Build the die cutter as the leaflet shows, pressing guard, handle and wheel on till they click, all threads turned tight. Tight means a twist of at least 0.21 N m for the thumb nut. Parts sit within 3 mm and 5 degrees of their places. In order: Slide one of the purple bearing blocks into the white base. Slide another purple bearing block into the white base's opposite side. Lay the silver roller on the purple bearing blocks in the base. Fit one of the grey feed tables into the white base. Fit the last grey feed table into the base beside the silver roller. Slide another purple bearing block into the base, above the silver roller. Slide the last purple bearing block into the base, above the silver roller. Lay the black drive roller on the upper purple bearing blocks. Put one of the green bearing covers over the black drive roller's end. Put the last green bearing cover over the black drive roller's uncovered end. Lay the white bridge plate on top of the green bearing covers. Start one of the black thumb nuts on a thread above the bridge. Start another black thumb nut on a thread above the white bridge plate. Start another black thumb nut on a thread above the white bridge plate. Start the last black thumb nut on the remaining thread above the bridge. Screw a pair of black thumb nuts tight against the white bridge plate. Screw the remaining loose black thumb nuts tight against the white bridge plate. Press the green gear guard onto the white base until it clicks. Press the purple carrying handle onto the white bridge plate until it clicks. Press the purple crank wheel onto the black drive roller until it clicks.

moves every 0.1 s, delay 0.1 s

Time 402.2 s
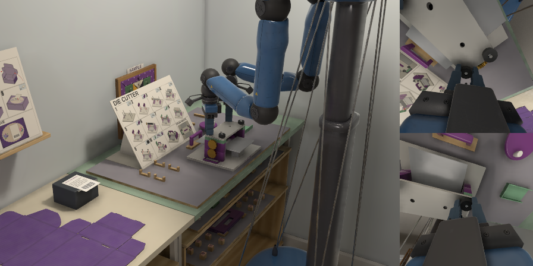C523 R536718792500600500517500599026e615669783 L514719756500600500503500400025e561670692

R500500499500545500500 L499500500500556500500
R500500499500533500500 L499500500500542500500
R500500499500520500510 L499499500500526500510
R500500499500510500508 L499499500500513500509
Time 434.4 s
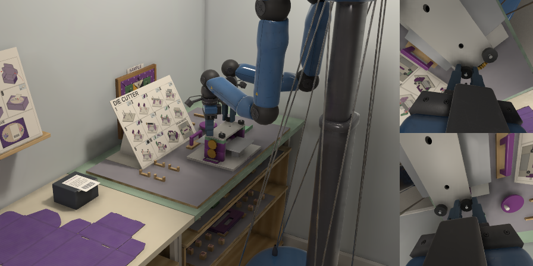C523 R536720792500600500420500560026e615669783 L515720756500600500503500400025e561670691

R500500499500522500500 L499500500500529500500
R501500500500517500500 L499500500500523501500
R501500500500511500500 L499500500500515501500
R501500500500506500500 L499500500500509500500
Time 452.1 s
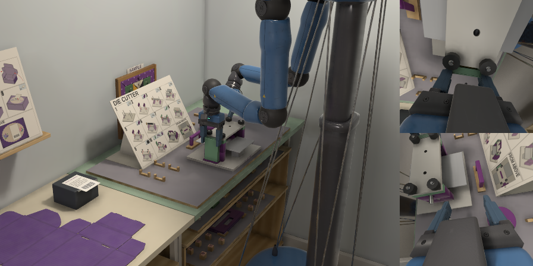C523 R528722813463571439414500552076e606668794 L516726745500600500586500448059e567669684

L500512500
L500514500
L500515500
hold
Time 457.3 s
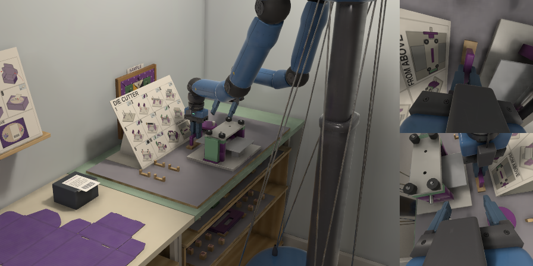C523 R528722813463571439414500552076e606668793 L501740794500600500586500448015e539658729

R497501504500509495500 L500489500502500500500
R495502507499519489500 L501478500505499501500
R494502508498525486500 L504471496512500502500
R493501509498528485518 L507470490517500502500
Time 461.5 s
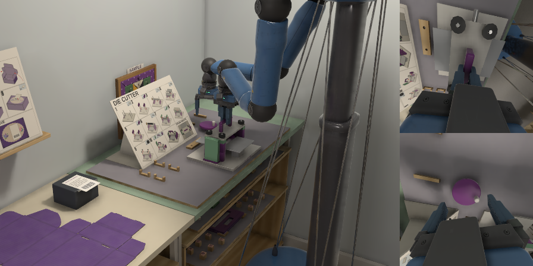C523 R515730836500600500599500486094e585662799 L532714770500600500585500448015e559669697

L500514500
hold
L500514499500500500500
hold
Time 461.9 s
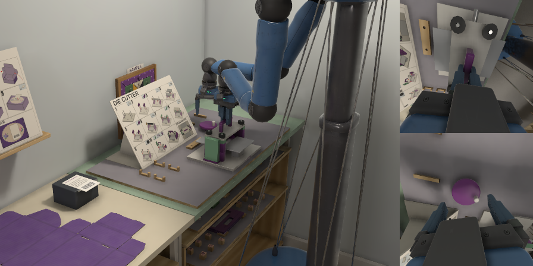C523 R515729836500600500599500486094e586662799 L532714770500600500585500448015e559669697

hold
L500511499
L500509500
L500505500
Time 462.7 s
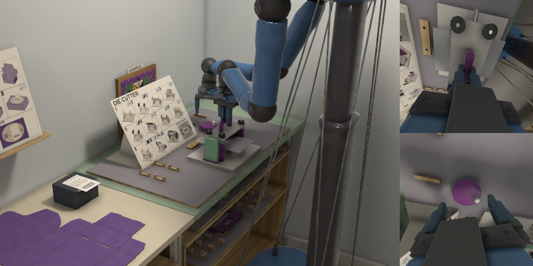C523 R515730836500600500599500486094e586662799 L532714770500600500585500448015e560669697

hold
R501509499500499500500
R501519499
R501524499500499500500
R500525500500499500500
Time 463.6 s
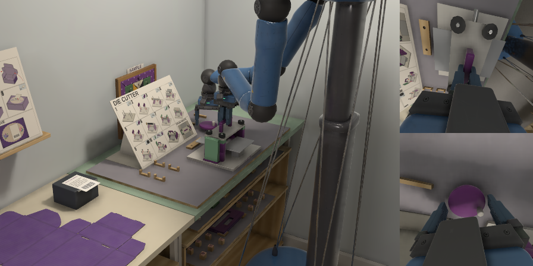C523 R515744836500600500599500488094e583661801 L532714770500600500585500448015e560669696

R500507500500500500460
R500502500500500500460
R500500500
R500500500500500500460
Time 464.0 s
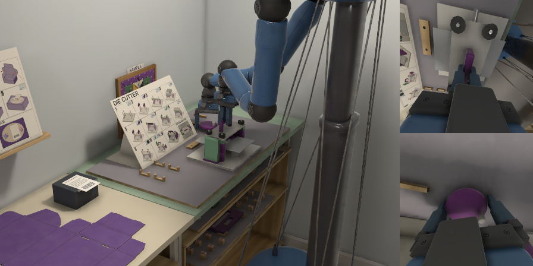C523 R515747836500600500599500488091e581660801 L532714770500600500585500448015e560669696

R500500500500500500490
R500500500500500500490
R500500500500500500490
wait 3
R500489499499498503500 L500502500
R500480498498495506500 L500505500
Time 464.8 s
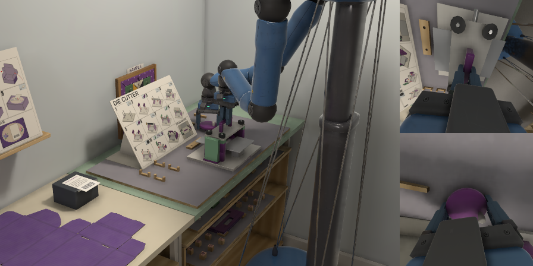C523 R515747836500600500599500488082e581660802 L532714770500600500585500448015e560669697

R505482495494489511500
R509488491491483517500
R514491487490481520500
R519492484489480521500
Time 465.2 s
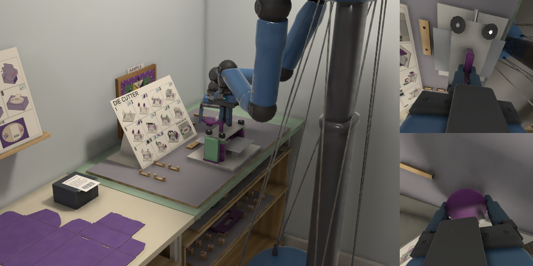C523 R517740833484598490599517504082e593665798 L532714770500600500585500448015e559669697

R522492483490480521500 L500506499
R523492482491480522500
R523493481492480523500
R522493481493481523500
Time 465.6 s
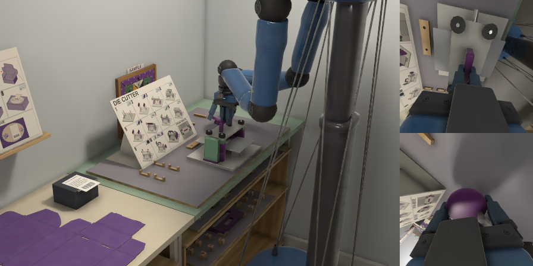C523 R527736826459585468583549527082e608668792 L532714770500600500585500448015e559669697

R522493481494481523500
R522494481494482524500
R521494482494483525500
R521494481495483525500
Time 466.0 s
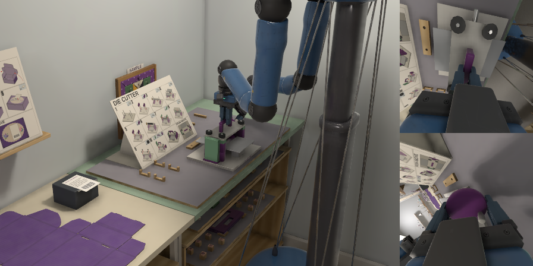C523 R537733817444563447549577540082e614669788 L532714770500600500585500448015e559669697

R520494481495484526500
R518494482495485526500
R515494483495485527500
R513494484495486527500
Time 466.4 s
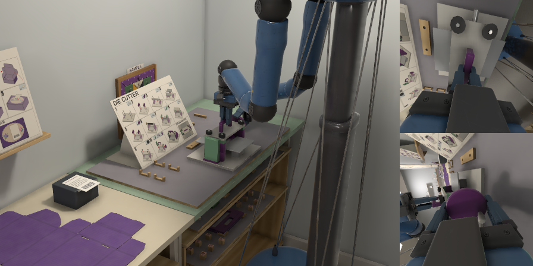C523 R546730809439534428505592540082e614669790 L532714770500600500585500448015e559669697

R510495486495488523500
R505496488495490519500
R499497489496493514500
R496498490497496508500
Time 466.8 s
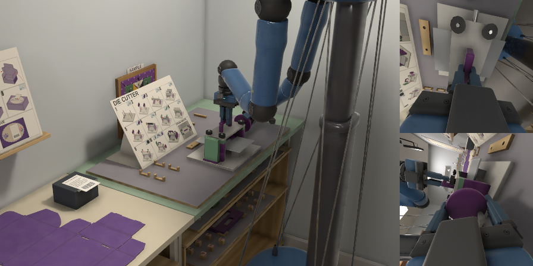C523 R550728802446507416465589530082e608667802 L532714770500600500585500448015e559669697

R497499493499498503500
hold
hold
hold
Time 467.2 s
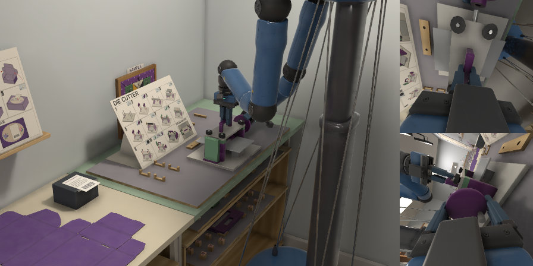C523 R549727799449501414457586526082e605666805 L532714770500600500585500448015e559669697

hold
hold
R499501500
R498501501
hold
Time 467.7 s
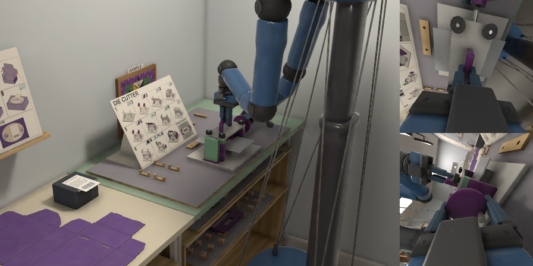C523 R549728799449501414457586526082e605666805 L532714770500600500585500448015e559669697

hold
hold
R500500499
R499499498
R498499497
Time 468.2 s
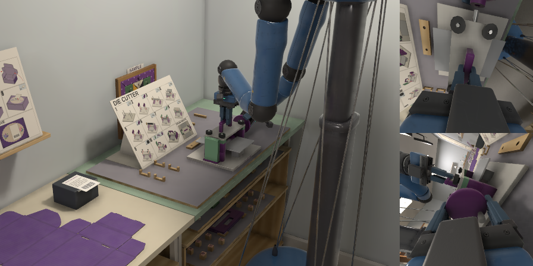C523 R549728799449501414457586527082e605666805 L532714770500600500585500448015e559669697

R497500497
R497500497
R497500496
R497500496
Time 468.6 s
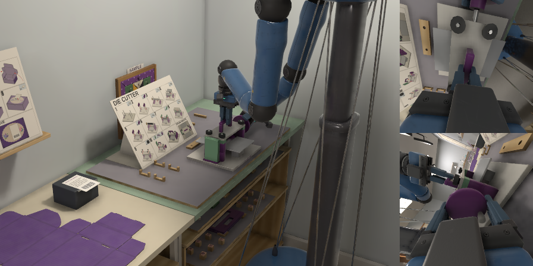C523 R548727798449501414457586526082e605666803 L532714770500600500585500448015e559669697

R497500496
R497500496
R497500496499500500500
R497500496
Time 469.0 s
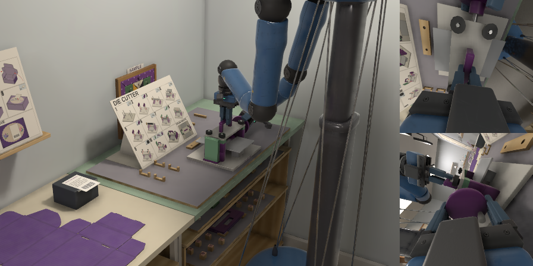C523 R547727796449501414457586527082e605667802 L532714770500600500585500448015e559669697

R497500496
R498500497
hold
hold
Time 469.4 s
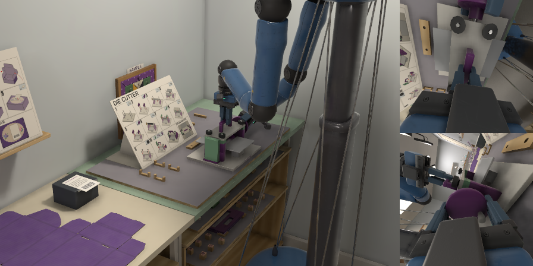C523 R546727794449500414457587526082e605667801 L532714770500600500585500448015e559669697

R498500498
R497500496
R496500495
R495500493
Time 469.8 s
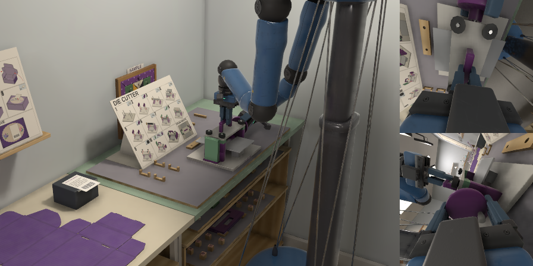C523 R546727793449500414457587526082e605667800 L532714770500600500585500448015e559669697

R495500491
R494500489
R493500487
hold
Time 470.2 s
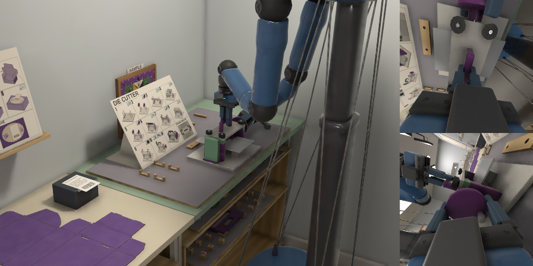C523 R546727793449500414457586526082e606667800 L532714770500600500585500448015e560669696

R493501486
hold
hold
R493500487
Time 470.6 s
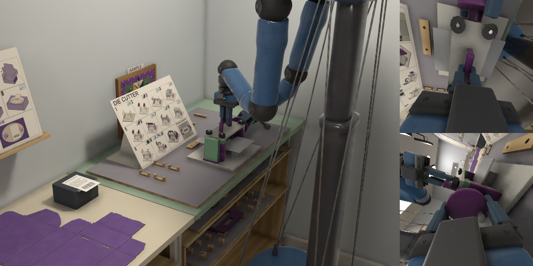C523 R545727793449500414457586526082e605667800 L532714770500600500586500448015e560669696

hold
R495500489
R497500493
R498500496
R500500499
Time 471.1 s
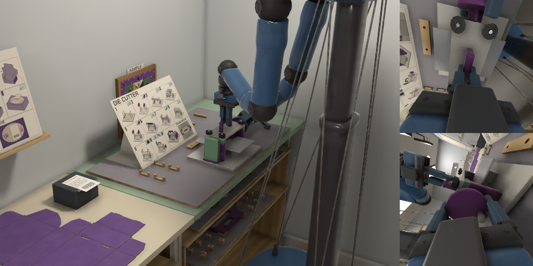C523 R546727793449500414457586526082e605667800 L532714770500600500586500448015e560669696

R501500501
R502500503
hold
hold
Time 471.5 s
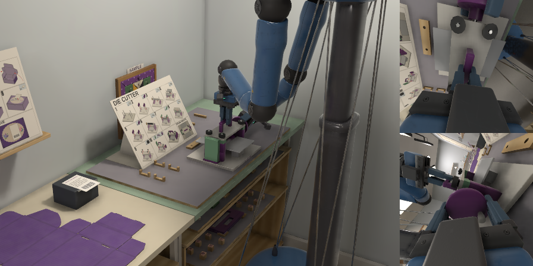C523 R546727794448500414457587526082e605667801 L532714770500600500586500448015e559669697

hold
R499500499 L499503499
R498500497500499500512 L500500499500500499516
R498500496
hold
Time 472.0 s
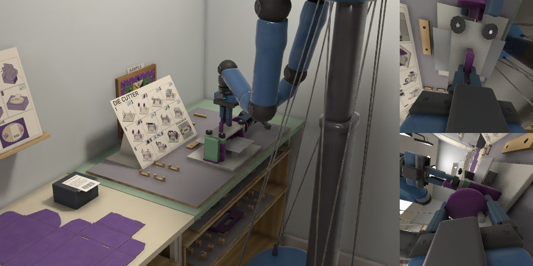C523 R546727794449500414457587526082e605667801 L532714770500600500586500448015e559669697

hold
R500500499
hold
R501500502 L500497500
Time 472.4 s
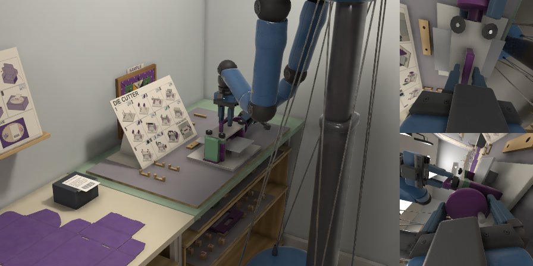C523 R546727793449500414457587526094e605667800 L532714770500600500585500448031e559669697

R507500512 L500486500
R513500522501500500500 L500475499500499501500
R512499520506500498500 L498479493501492502500
R508497513512500495500 L496489487502484502500
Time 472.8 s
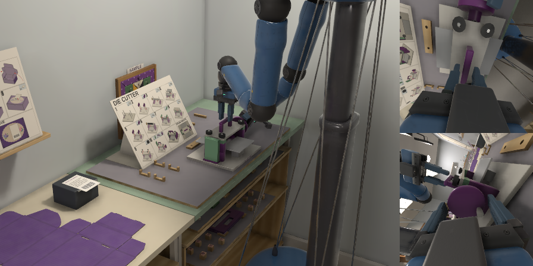C523 R548727798449501414457586526094e605666804 L532708770500600500586500449031e559669697

R506496508515500494500 L495493482502480503540
R504493506517501494500 L495495477501481502540
R501489504518502493500 L494499472500484500540
R500487503519502493500 L493502470500486500540
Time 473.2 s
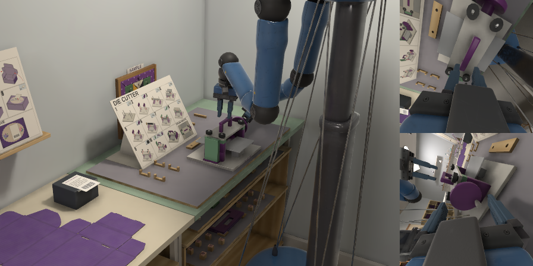C523 R551726803450524417464582545094e613669792 L530704763496600502596504473031e562670691

R499486504521503493500 L492504469500487499540
R496483504524505493500 L492509465500489498533
R494480504528506493500 L492514461499492498500
R491479504531508494500 L492516461498495498500
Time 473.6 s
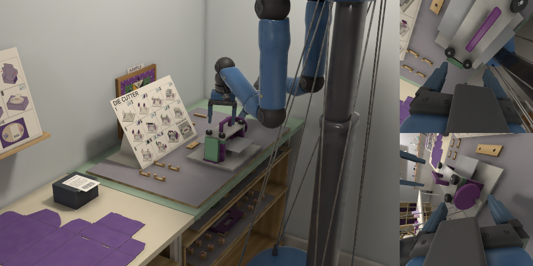C523 R551719805450555433477566571094e621669777 L526706748498600502600502493089e567669681

R489479505533511495500 L493517465499497499500
R488481505531511497500 L494516472
R489483505527509498500 L495513479499500500500
R491487505521506499500 L497508488
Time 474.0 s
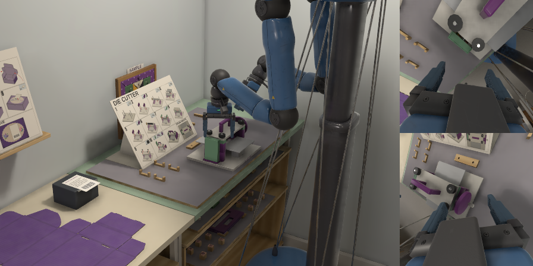C523 R546711806450583475494526596094e634667767 L523714733500600501600500498093e576667674

R493490505516505500500
R495494503510503500500
R498497501
hold
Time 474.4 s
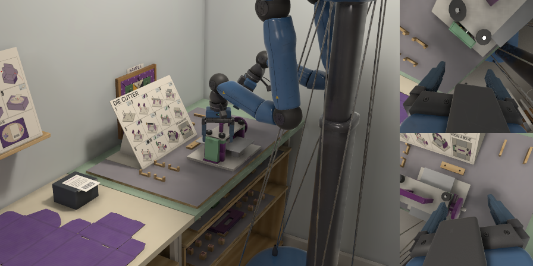C523 R543706808450587500502501600094e642665769 L522716730500600500600500498093e578667674

R500500499500500500500
hold
hold
hold
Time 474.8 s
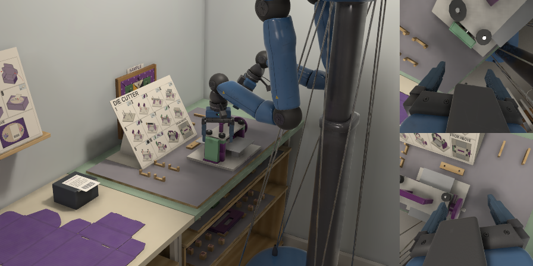C523 R543706808450587501502500600094e642665769 L522716730500600500600500498093e578667674

hold
hold
hold
hold
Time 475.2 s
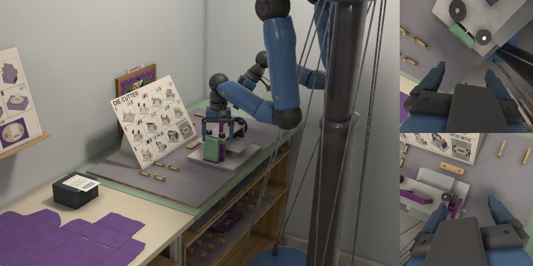C523 R543706808450587501502500600094e642665769 L522716730500600500600500498093e578667674

hold
hold
hold
hold
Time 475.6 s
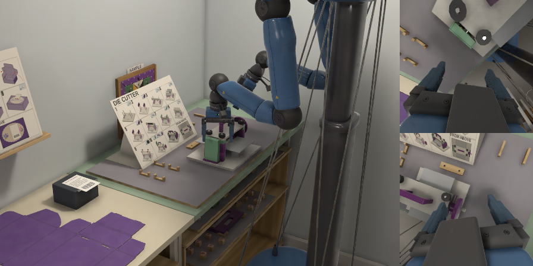C523 R543706808450587501502500600094e642665769 L522716730500600500600500498093e578667674

done
